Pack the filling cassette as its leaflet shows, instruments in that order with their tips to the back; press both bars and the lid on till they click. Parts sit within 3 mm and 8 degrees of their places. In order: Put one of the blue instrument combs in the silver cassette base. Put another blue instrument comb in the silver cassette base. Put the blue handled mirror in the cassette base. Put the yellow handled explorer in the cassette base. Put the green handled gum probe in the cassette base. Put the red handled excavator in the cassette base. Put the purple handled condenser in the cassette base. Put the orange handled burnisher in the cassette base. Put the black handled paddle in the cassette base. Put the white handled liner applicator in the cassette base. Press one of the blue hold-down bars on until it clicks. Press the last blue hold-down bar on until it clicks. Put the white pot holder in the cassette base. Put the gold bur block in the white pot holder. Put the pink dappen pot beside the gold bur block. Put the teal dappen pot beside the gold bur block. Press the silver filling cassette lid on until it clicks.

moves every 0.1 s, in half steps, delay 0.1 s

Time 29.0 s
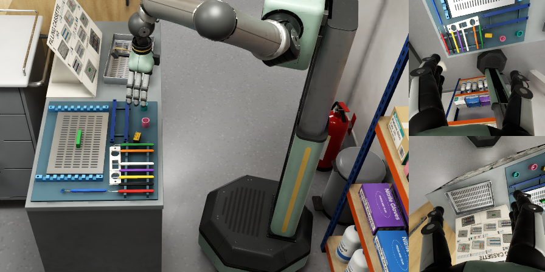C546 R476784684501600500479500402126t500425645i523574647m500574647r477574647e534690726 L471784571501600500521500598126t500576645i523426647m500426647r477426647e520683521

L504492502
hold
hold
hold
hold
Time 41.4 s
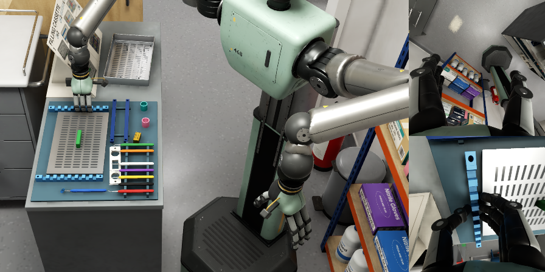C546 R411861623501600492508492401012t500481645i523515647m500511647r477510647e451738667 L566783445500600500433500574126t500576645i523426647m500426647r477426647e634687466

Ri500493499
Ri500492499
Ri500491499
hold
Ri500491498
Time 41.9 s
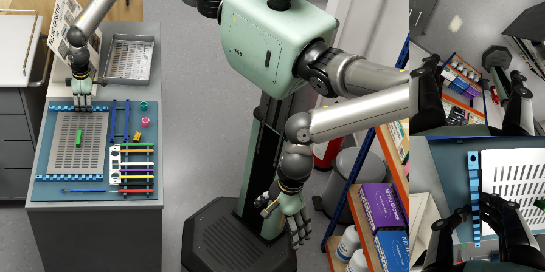C546 R411861623501600492508492401013t500481645i523513649m500512647r477511647e451738667 L567783445500600500433500574126t500576645i523426647m500426647r477426647e634687466

Rt500509496i500492496m500495498r500495498
Rt500518492i500487494m500491496r500490496
R502504509t500524489i500484493m500487495r500487495
R502486506m500489496r500488495
R507470505
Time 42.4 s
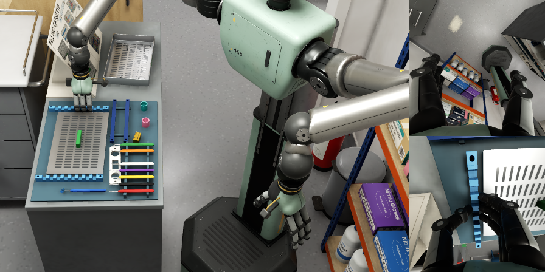C546 R412861624501600493508493401009t500484644i523510647m500510646r477510646e451738668 L566783446500600500433500574126t500576645i523426647m500426647r477426647e634687466

R523454502500496500500
R541450502500490500500
R568466506500484500500
R590484511500478500500
R599494525500472500500
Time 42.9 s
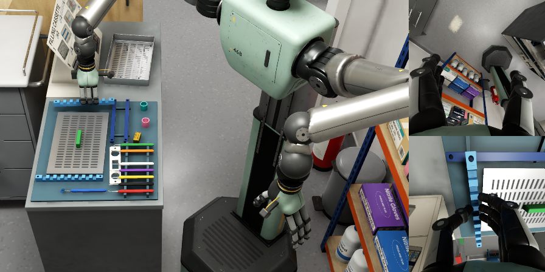C546 R422852625501600493517492402008t500484644i523510647m500510646r477510646e460736679 L566782446500600500433500574126t500576645i523426647m500426647r477426647e634687466

R596496537500466500500
R578498547500464500500
R559498555500464500500
R541498562499464498500
R527496566499464498500
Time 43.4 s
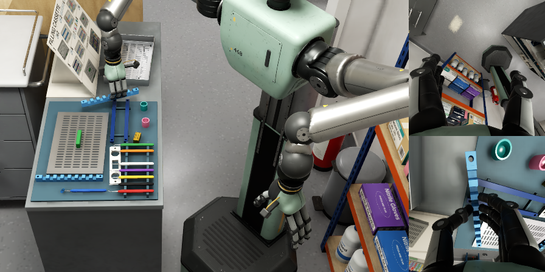C546 R443851637503600493547492412008t500484644i523510647m500510646r477510646e475735693 L566782446500600500433500574126t500576645i523426647m500426647r477426647e634687466

R515496574500464500500
R504496577500462500500
R501498580502462499500e537496519
R496498579500464500500t500521490i500487495m500489495r500487494
R496496579500464500500
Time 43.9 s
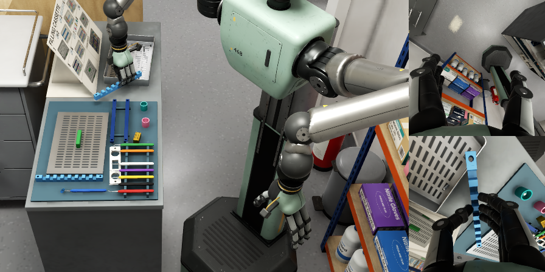C546 R445851657507600494574491433008t500484644i523510647m500510646r477510646e486733700 L566782446500600500433500574126t500576645i523426647m500426647r477426647e634687466

R495496582501462502500
R496496579501462502500
R496496579500464500500
R496496579500464500500e511492504
R496496579501464502500e511494504
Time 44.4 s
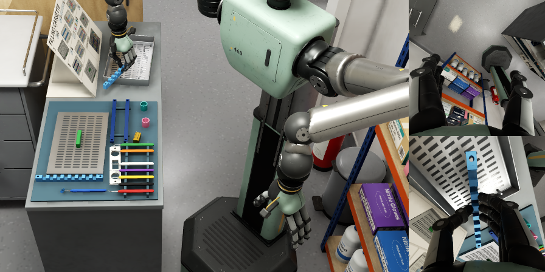C546 R443850679508600497592491462008t500484644i523510647m500510646r477510646e490730702 L566783446500600500433500574126t500576645i523426647m500426647r477426647e634687466

R496496579501464502500e507492502
R496498576500464500500e500492500
R497500565500470500500e496494498
R498502551501476502500
R498512533501484502500
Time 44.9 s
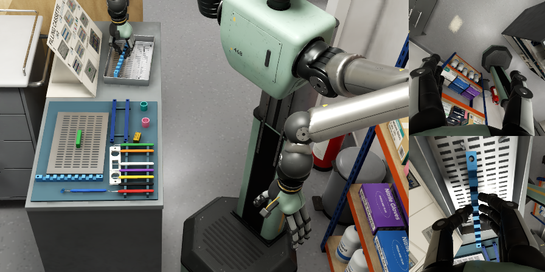C546 R442850698509600499599491492008t500484644i523510647m500510646r477510646e490728702 L566782446500600500433500574126t500576645i523426647m500426647r477426647e634687466

R500518516500492500500
R502512506
hold
hold
hold
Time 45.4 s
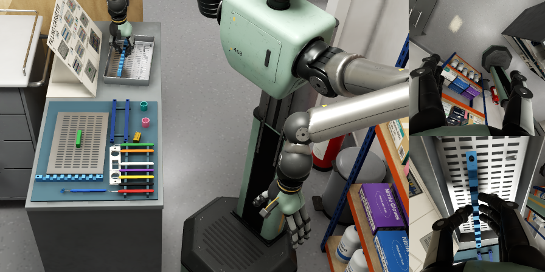C546 R441853701509600500600491498008t500484644i523510647m500510646r477510646e489729701 L566782446501600500433500574126t500576645i523426647m500426647r477426647e634687466

hold
hold
hold
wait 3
R504498499500498497500
R504500499502498493500
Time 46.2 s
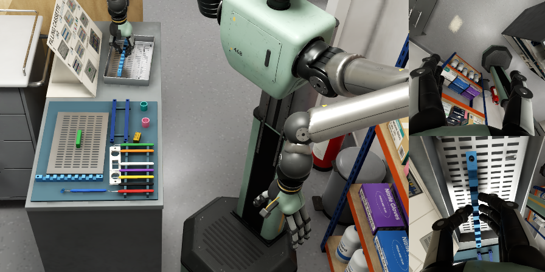C546 R442853701509600500600491498008t500484644i523510647m500510646r477510646e488729701 L566782446501600500433500574126t500576645i523426647m500426647r477426647e634687466

R503506497
R502512499
R503514500
R503512500
hold
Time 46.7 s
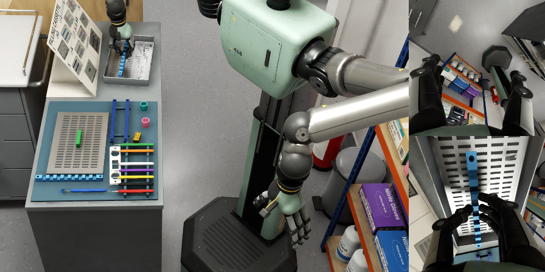C546 R442856701512599501599488499008t500484644i523510647m500510646r477510646e485730699 L566782446501600500433500574126t500576645i523426647m500426647r477426647e634687466

R503500500500498500500
hold
Ri500488495m500488495r500486494
hold
hold
R503504500
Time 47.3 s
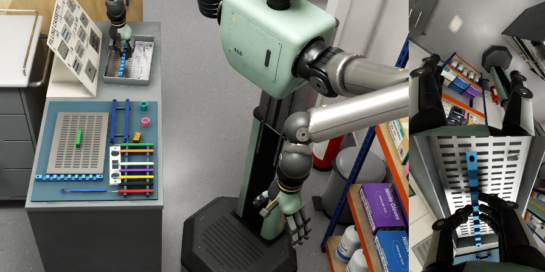C546 R442857701512599501599488500008t500484644i523511647m500510646r477510646e484730699 L566782446500600500433500574126t500576645i523426647m500426647r477426647e634687466

R503512500
R502518499
R502520499
R502516499
R503512500
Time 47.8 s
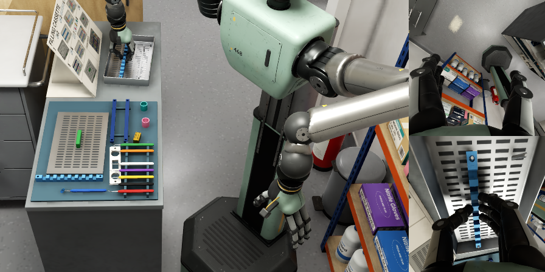C546 R442862701512599501599488500008t500484644i523511647m500510646r477510646e481732697 L566782446501600500433500574126t500576645i523426647m500426647r477426647e634687466

hold
R503500500
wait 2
Rt500516493i500491496m500491496r500490495
Rt500506498i500497499m500497499r500496499
Rt500499500i500501500m500501500r500501500
hold
Rt500499500i500501500m500501500r500501500
Rm500501500r500501500
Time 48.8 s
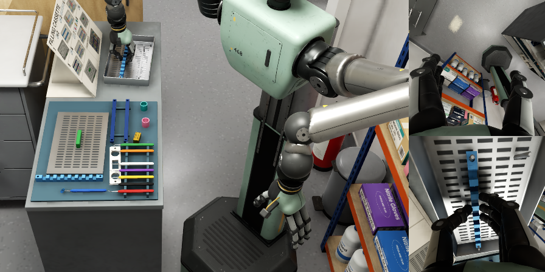C546 R442862701512599501599488500012t500482644i523513648m500512646r477511646e481732697 L566783446500600500433500574126t500576645i523426647m500426647r477426647e634687466

Rt500498500i500502500m500502500r500502500
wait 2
Rm500501500r500501500
R503496500i500503499m500502500r500503500
R502482499m500503500r500503500
R502468496500502500500t500501500r500503500
R500456482500506500500e526490515
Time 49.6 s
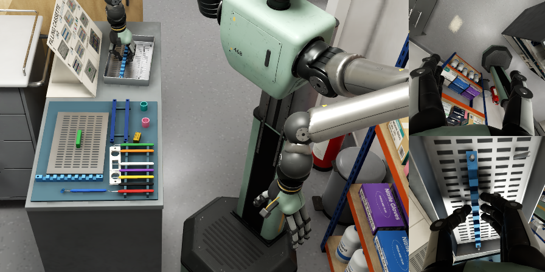C546 R442860701512599501599488499018t500480644i523516647m500516646r477515646e482731698 L566782446501600500433500574126t500576645i523426647m500426647r477426647e634687466

R498454460500510503500e529494513
R493466435500516503500e515498508
R489482415498524501500t500500501e495506497
R484492399498526501500e481512493
R484498393501528502500
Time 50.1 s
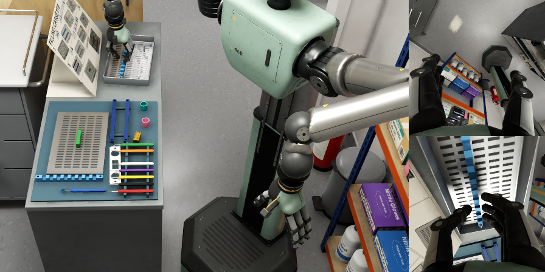C546 R440852685510599499598489484018t500481645i523517647m500517646r477517646e485731699 L566782446500600500433500574126t500576645i523426647m500426647r477426647e634687466

R487498394501528502500
R487496394500528503500
R487496397500528503500
R488496395498528501500
R486496392498528501500
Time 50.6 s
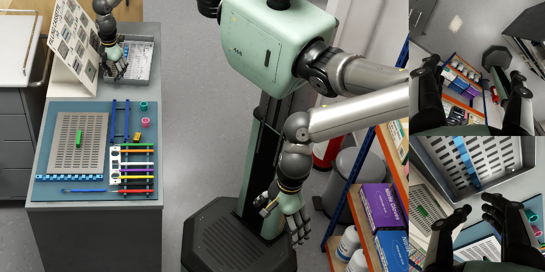C546 R435852657508600497591492460018t500481645i523517647m500517646r477517646e474734692 L566782446500600500433500574126t500576645i523426647m500426647r477426647e634687466

R484498393501528502500
R486498392501530502500
R487496394500530503500
R488496395500528503500
R488496395501528502500
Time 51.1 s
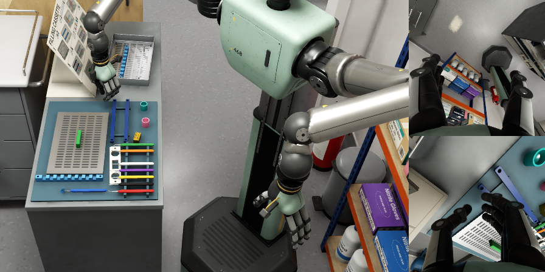C546 R430852627505600496577494437018t500481645i523517647m500517646r477517646e459737678 L566783446501600500433500574126t500576645i523426647m500426647r477426647e634687466

R487496397501528502500e442506421
R486496395501528502500e445502415
R484496396501528502500
R487498394501528502500
R487496394501528502500
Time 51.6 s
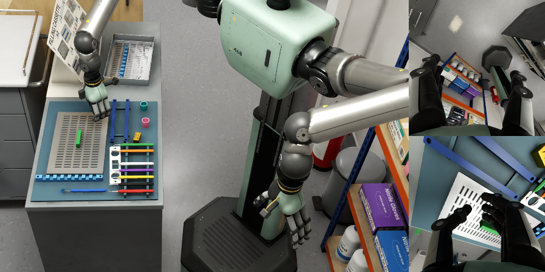C546 R425851599503600497558496419018t500481645i523517647m500517646r477517646e445739656 L566783446501600500433500574126t500576645i523426647m500426647r477426647e634687466

R487496397501528502500
R487496394501528502500
R487496397501528502500e480508397
R486496395501528502500e486506392
R486496395501528502500
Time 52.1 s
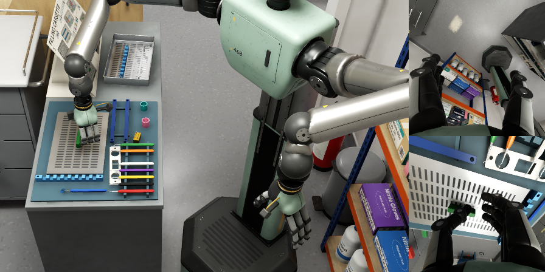C546 R421851570501600498535498406018t500481645i523517647m500517646r477517646e439742630 L566783446500600500433500574126t500576645i523426647m500426647r477426647e635687466

R488496395501528502500
R488496398501528502500
R488500414501524502500
R491504430501520502500
R494512455501512502500
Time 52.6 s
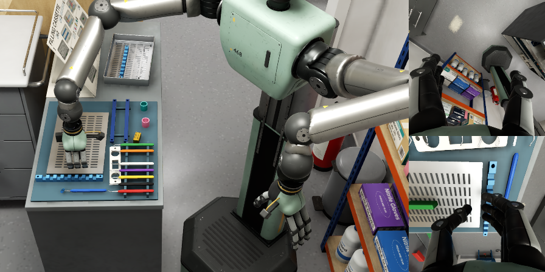C546 R417851544500600500511500401018t500481645i523517647m500517646r477517646e441746603 L566783445500600500433500574126t500576645i523426647m500426647r477426647e635687466

R498518478500506500500
hold
R500502503
hold
hold
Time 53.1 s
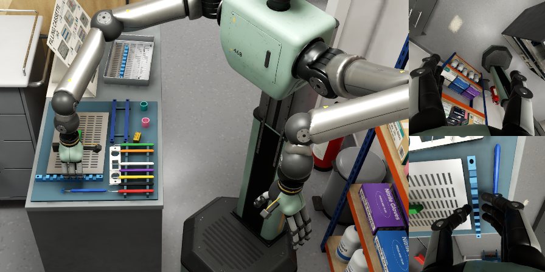C546 R416854539500600501506501400018t500481645i523517647m500517646r477517646e442748599 L566783446500600500433500574126t500576645i523426647m500426647r477426647e635687466

hold
hold
R501500504
hold
hold
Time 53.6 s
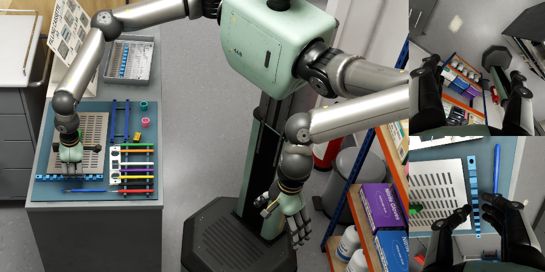C546 R416854539500600501506501400018t500481645i523517647m500517646r477517646e442748599 L566783445500600500433500574126t500576645i523426647m500426647r477426647e635687466

R500498503
hold
hold
hold
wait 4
R501506504t500499500i500502500m500502500r500502500
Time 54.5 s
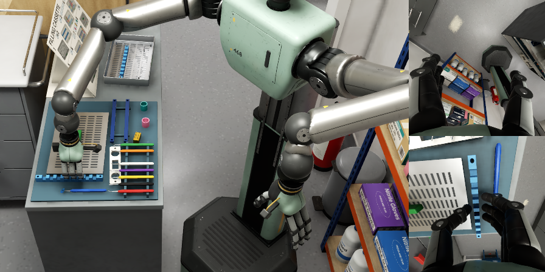C546 R416854539500600501506501400018t500481645i523517647m500517646r477517646e442748599 L566783445500600500433500574126t500576645i523426647m500426647r477426647e635687466

R500512503
R501518502501500502500i500501500
R501522502
R503524503
R503520503
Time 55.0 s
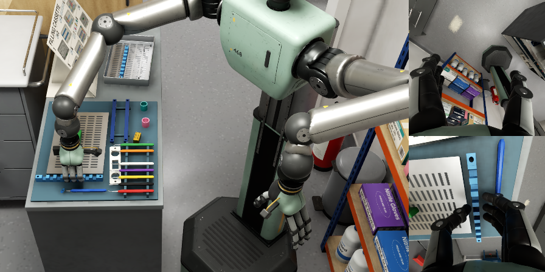C546 R416860539500600501506501400021t500480645i523518647m500519646r477519646e444751597 L566783445500600500433500574126t500576645i523426647m500426647r477426647e635687466

R501516504
R500510503
R501504502
Rt500499500
hold
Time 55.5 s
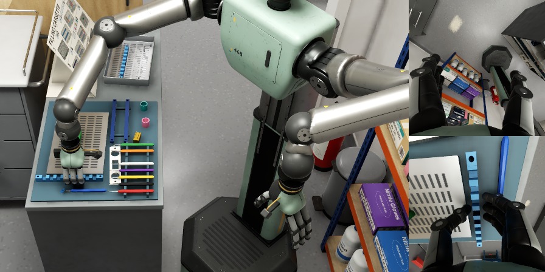C546 R416862539500600502506502400021t500480645i523518647m500519646r477519646e444752596 L567783446500600500433500574126t500576645i523426647m500426647r477426647e635687466

R501504502
Rt500501500i500498500m500499500r500499500
Rt500504500i500494500m500496500r500495500
hold
Rt500504500i500494500m500496500r500495500
Rt500499500i500494499m500496500r500495500
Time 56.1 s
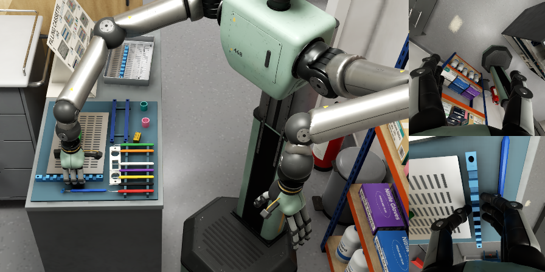C546 R416862539500600502506502400015t500483645i523514647m500515646r477515647e444753596 L566783445500600500433500574126t500576645i523426647m500426647r477426647e635687466

Ri500499499m500496500r500495500
Rm500496500r500495500
Rm500496500r500499500
Rm500495500r500500499
Rt500503499i500499500m500499499r500497499
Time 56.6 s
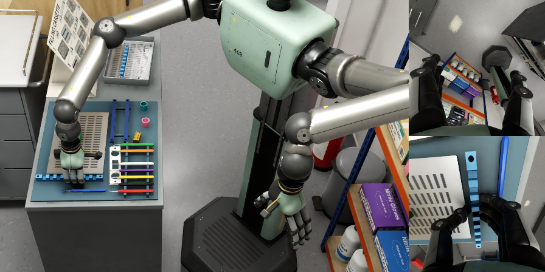C546 R416862539500600501506501400012t500482645i523512646m500511647r477511647e444753596 L567783445500600500433500574126t500576645i523426647m500426647r477426647e635687466

Rt500513495i500494498m500495497r500492497
Rt500521491i500490496m500490495r500488495
R503496503t500523489i500489495m500488495r500487495
R503482503i500489495
R502464506
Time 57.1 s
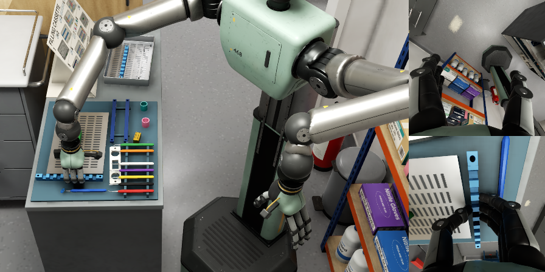C546 R416862539500600501506501400008t500484644i523511646m500510646r477509646e444752597 L566783445500600500433500574126t500576645i523426647m500426647r477426647e635687466

R504448517498496501500t500521490i500489496r500487494e484464524
R510442534500492500500
R516452560499484498500
R522470583499478498500
R525486602497474500500
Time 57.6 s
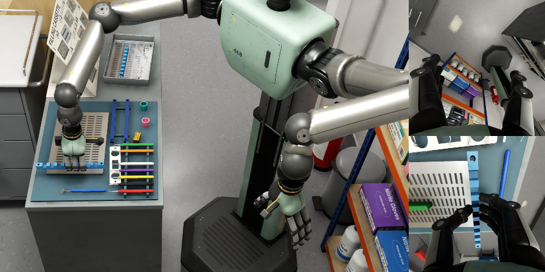C546 R418850548499600501515501401008t500484644i523511646m500510646r477509646e439743614 L567783445500600501433500574126t500576645i523426647m500426647r477426647e635687466

R529496606497474500500
R528500609499472498500
R530500608499472498500
R530500608499472498500e516484594
R531500609499472498500
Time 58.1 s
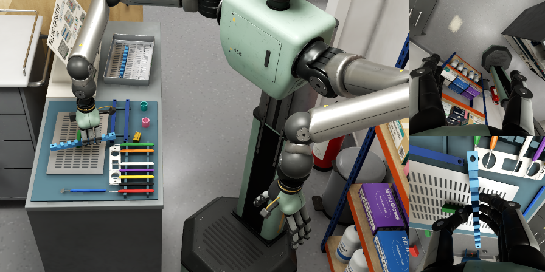C546 R426849577500600498540498408008t500484644i523511646m500510646r477509646e441740643 L566783446500600500433500574126t500576645i523426647m500426647r477426647e635687466

R528498609499472498500
R530500608500472500500
R531500609500472500500
R531502609499472498500
R530500608500472497500
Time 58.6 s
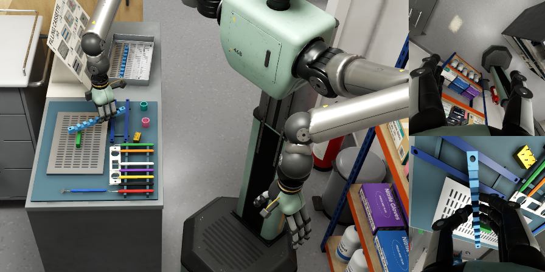C546 R434849606501600497562497422008t500484644i523511646m500510646r477509646e453737671 L566783446500600500433500574126t500576645i523426647m500426647r477426647e634687466

R530500608500472497500
R529500606499472498500
R530500608500472500500
R529500606500472500500
R529498606499472498500e576490557
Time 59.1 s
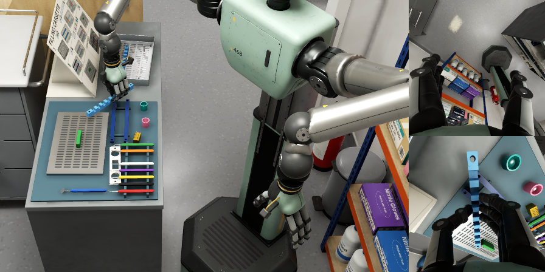C546 R442849635504600497581496441008t500484644i523511646m500510646r477509646e472734691 L566782446500600500433500574126t500576645i523426647m500426647r477426647e634687466

R531500609500472497500e580488553
R531500607499472498500e574486545
R531500607500472500500e569482536
R531500607502472499500e565478532
R530498608502470499500e555478522
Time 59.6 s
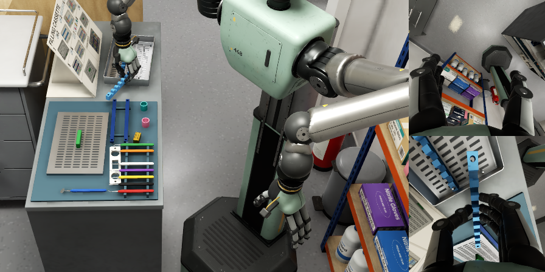C546 R450850663506600498593494464008t500484644i523511646m500510646r477509646e492730702 L566782446500600500433500574126t500576645i523426647m500426647r477426647e634687466

R530498608499470498500e551478517
R530500605499472498500e546478514
R530500605502474499500e536478509
R526502593502476499500e526482507
R521506576500480500500
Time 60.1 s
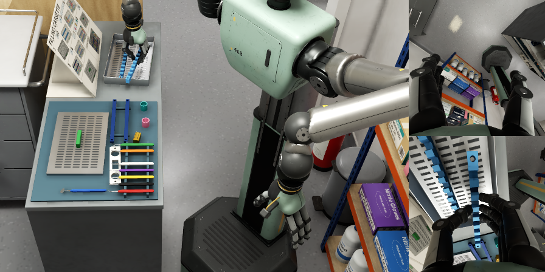C546 R458850692508600499599492489008t500484644i523511646m500510646r477509646e503724706 L566783446500600500433500574126t500576645i523426647m500426647r477426647e634687466

R514512548500486500500
R510518525
R504512507
hold
R502498499500498500500
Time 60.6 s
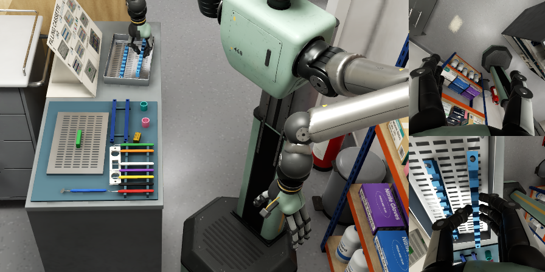C546 R460853701509600500600491498008t500484644i523511646m500510646r477509646e503724706 L566783446501600500433500574126t500576645i523426647m500426647r477426647e634687466

hold
hold
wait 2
R504498499
Rt500520491i500488495r500486494
hold
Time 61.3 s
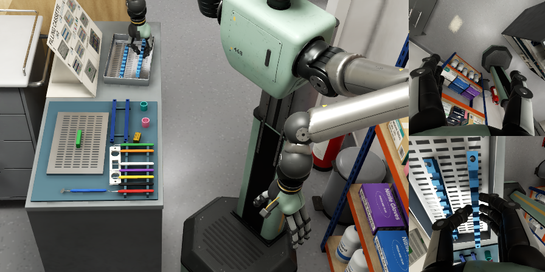C546 R460853701509600500600491498008t500484644i523511646m500510646r477509646e502724706 L566782446500600500433500574126t500576645i523426647m500426647r477426647e634687466

hold
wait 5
R503500500497498500500
R501504502497494500500
R501510502
R503514500
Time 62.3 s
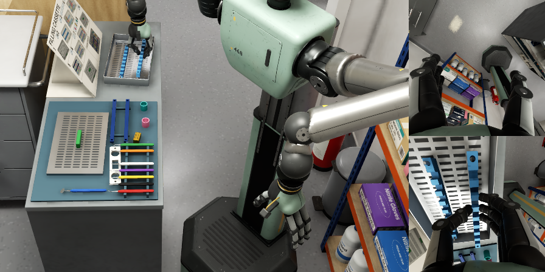C546 R460854701509600499600491501008t500484644i523511646m500510646r477509646e501725705 L566782446500600500433500574126t500576645i523426647m500426647r477426647e634687466

R503514500
R501512502
R503506500
hold
hold
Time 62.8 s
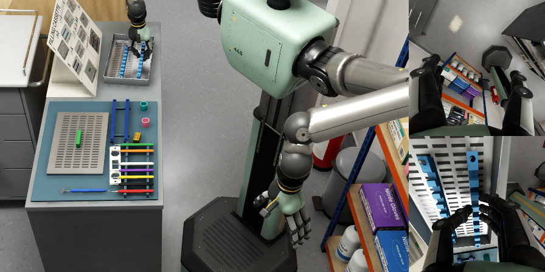C546 R460857701509600499600491501008t500484644i523511646m500510646r477509646e500726705 L566782446501600500433500574126t500576645i523426647m500426647r477426647e634687466

hold
R503506500
R501514502
R501518502
R500518500e493518498
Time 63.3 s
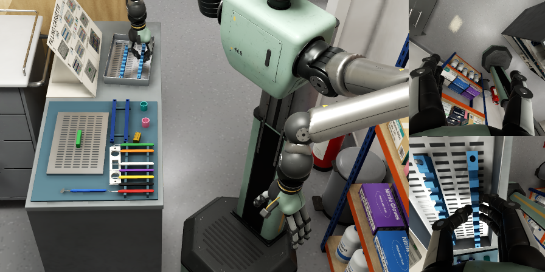C546 R460860701509600499600491501008t500484644i523511646m500510646r477509646e498727705 L566783446500600500433500574126t500576645i523426647m500426647r477426647e634687466

R502516499e493514498
R503512500e493508498
Re496504498
hold
hold
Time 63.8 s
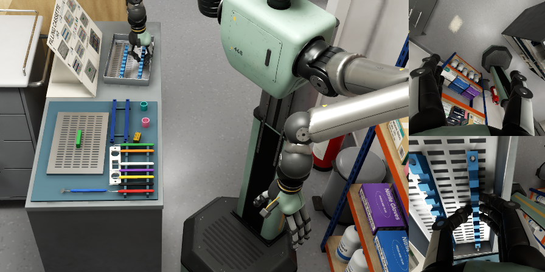C546 R461863701509600499600491501010t500483644i523511646m500510646r477509647e497729704 L566783446500600500433500574126t500576645i523426647m500426647r477426647e634687466

hold
Rt500515493i500491496m500492496r500489495
Rt500505498i500497499m500497499r500496499
Rt500499500i500501500m500501500r500501500
hold
Ri500501500m500501500r500501500
Rt500499500i500501500m500501500r500501500
Ri500502500m500502500r500501500
R503500500t500499500r500501500
R503498500t500499500
R503486500
R503472500t500501500m500501500
R504458502i500502500m500502500r500502500
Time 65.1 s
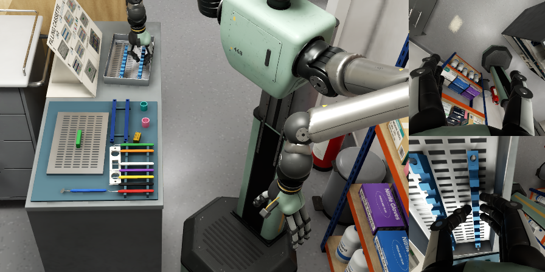C546 R460861701509600499600491501015t500481644i523514646m500513646r477512647e498728705 L566782446501600500433500574126t500576645i523426647m500426647r477426647e634687466

R503450500i500502500m500503500r500505500
R503456500
R503470500
R501484502t500500501e513498503
hold
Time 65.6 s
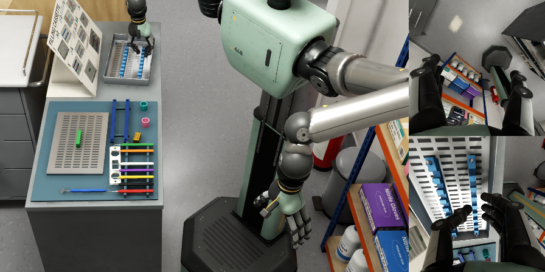C546 R461851701509600499600491501017t500482644i523516646m500516646r477517647e503723706 L566783446500600500433500574126t500576645i523426647m500426647r477426647e634687466

Ri500501500m500501500
R503498500
Rt500499500i500501501r500501500
Rt500491503i500513504m500508503r500513503
Rt500475505i500542504m500526505r500536504
